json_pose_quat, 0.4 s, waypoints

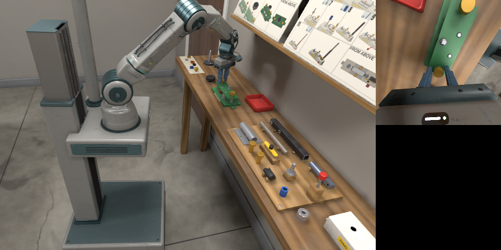R 538 312 68, 0 -2 -100, -80 -61 1, 32. Base. Camera 249 -942 679, 8 81 -58, 100 -6 6
{"arm": {"position": [0.538, 0.312, 0.068], "rotation": [0.007, 0.896, -0.444, 0.003], "gripper": 0.032}, "base": [0.000, 0.000, 0.000]}

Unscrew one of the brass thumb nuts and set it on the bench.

{"arm": {"position": [0.537, 0.313, 0.069], "rotation": [0.006, 0.596, -0.803, 0.004]}}
